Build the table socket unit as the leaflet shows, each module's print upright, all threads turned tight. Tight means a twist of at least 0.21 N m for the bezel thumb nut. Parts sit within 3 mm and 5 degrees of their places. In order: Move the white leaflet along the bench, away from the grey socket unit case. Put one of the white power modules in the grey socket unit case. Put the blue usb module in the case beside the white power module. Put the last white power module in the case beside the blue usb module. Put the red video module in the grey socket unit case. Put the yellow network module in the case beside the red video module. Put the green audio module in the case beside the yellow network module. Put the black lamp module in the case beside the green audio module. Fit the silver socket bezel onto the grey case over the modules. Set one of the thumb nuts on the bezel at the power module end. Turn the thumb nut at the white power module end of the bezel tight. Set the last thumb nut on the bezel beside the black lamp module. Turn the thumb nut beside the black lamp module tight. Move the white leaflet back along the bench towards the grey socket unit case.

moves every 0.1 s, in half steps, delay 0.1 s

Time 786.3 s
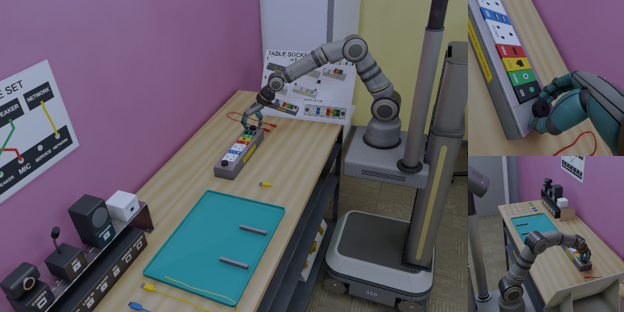C533 R500706615501600502401501489032t513516604i520561605m506562605e599630612

R497494503494376500500i500502500
R498496504494374500500
R498500504497378500500i500501500
R498502504497390500500
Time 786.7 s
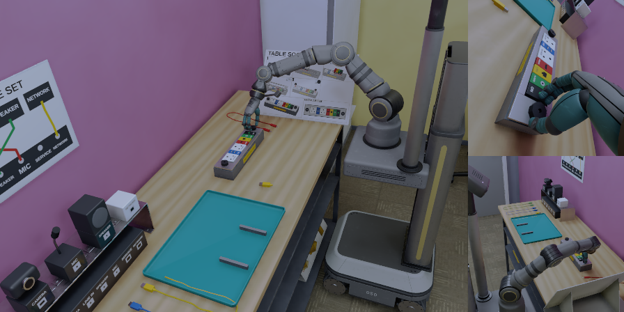C533 R500705615500600501430501428033t513516604i520562605m506562605e592642630

R500504503497404500500
R501504502499434498500
hold
R503500503502490499500
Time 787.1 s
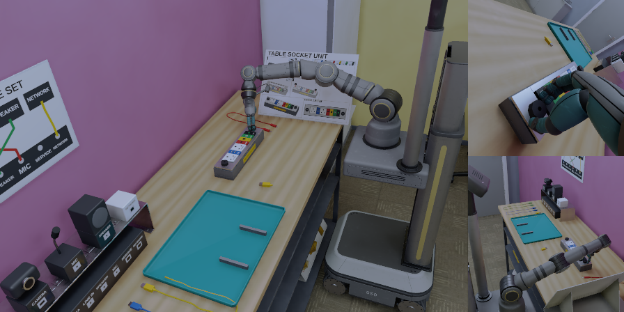C533 R499705615500600500489499401033t513516604i520563605m506562605e577660629

hold
R500500500500500500500
hold
hold
R501500502500496500500t500501500i500498500m500499500
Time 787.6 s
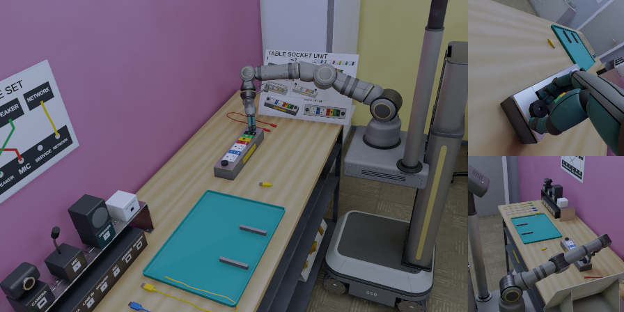C533 R500705615500600500490500400033t513516604i520563605m506562605e576662628

R503500503500490500500t500507500i500493500m500493500
Rt500503500i500496500m499500500
Rt500508499i499497499m500497499
R501500502t501517495i499493498m499492497
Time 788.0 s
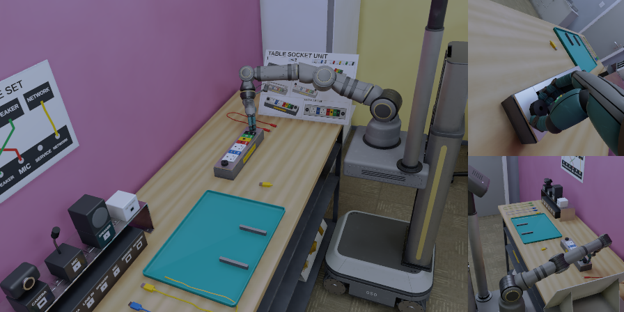C533 R500705616500600500494500400025t513520604i520558605m506558605e575664627

Rt502526491i498488497m500487496
R500498500500510500500t503525491i498487497m499488496
R502498499500522500500t503525491i498487496
R502498499500542500500t503523492i499489497
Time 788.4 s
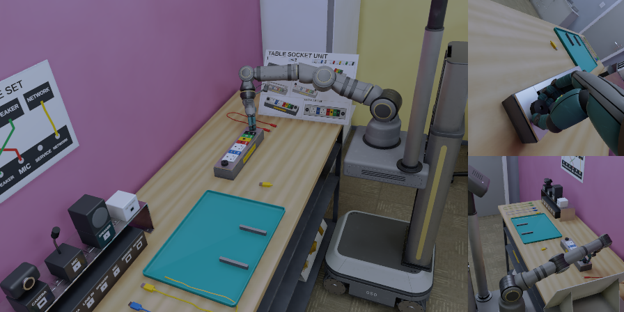C533 R500706616500600500493500400020t512523604i520556605m505556604e575664627

R500500500500556500500t505526490i499488496m500489496
R501498502498558501500
R498500501500550503500t507526490i498490497
R498500501501532502500m499487495
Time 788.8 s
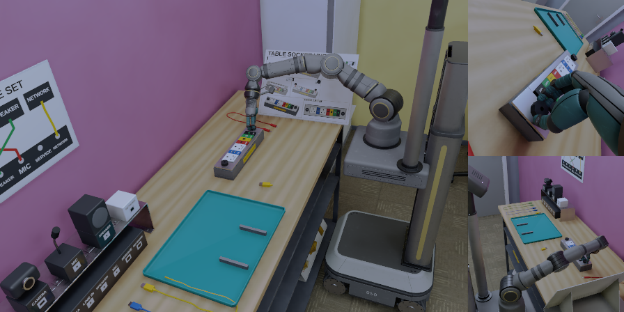C533 R500706615500600500463500407019t509523604i521554604m505557605e584652633

R498500501500516500500
Rt511525490
hold
hold
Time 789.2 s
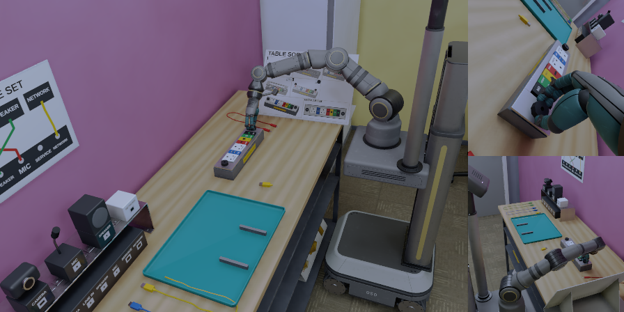C533 R500706615500600500451500413018t507524603i521554605m505557605e588648633

R498498501500524500500t513528488i497489496m500485494
R497498503500542500500i497488496
R497498503500540500500
Rt514528488i497489496
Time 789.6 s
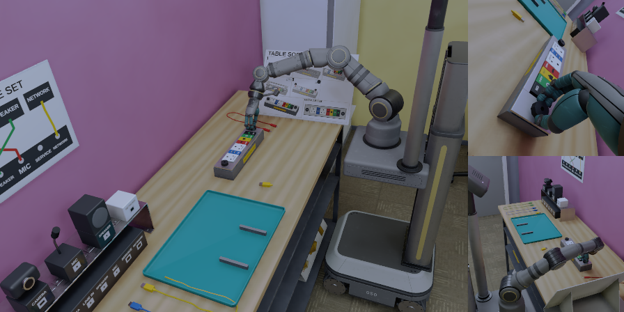C533 R500706615500600500440500420018t507524603i521554605m506557605e590645633

hold
Rt515526489i497490496m499486494
hold
R497500503501504502500t516525490i497491497
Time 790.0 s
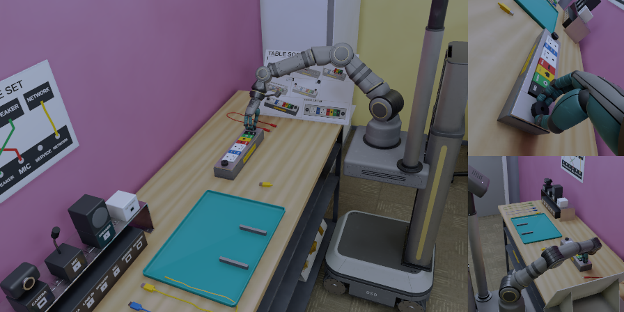C533 R500706615500600500434500425018t507524603i521553604m506557605e592643632

R497498503501514502500t516525490
R498498504500524500500t516525490
R498498504500522500500
hold
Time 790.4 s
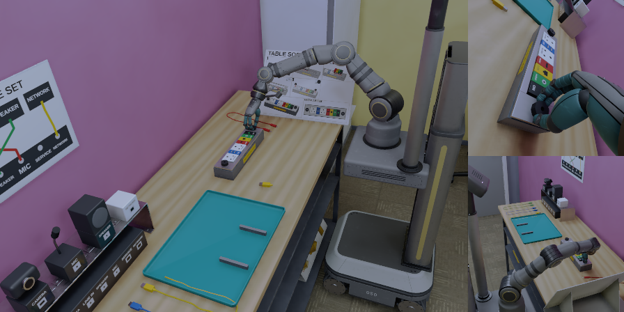C533 R500706615500600500429500429019t509524604i521553605m506557605e593641631

Rt515526489i497490496
hold
hold
R497498503500516500500t516527488
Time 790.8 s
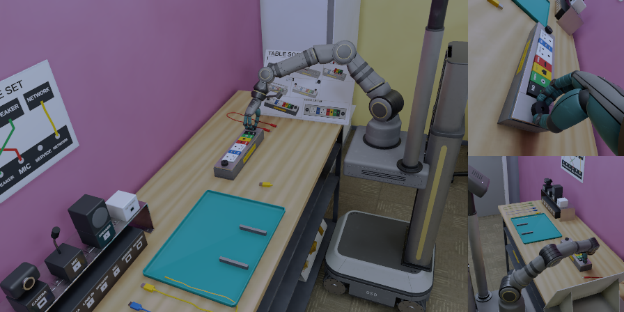C533 R500706615500600500426500432019t510524604i521553604m506557605e594640631

R497498503500526500500
R497498503500522500500i496489496m498485493
hold
R496498511t499514494m499484492
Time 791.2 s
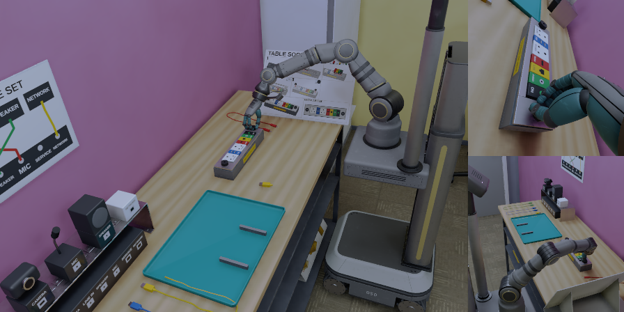C533 R500706614500600500420500440008t524532601i520551603m505556604e595638629

Rt491505499i500493498m500488496
Rt490501501m501489497
Rt493501501i500494498m500490497
Rt494494504i500499500m500495498
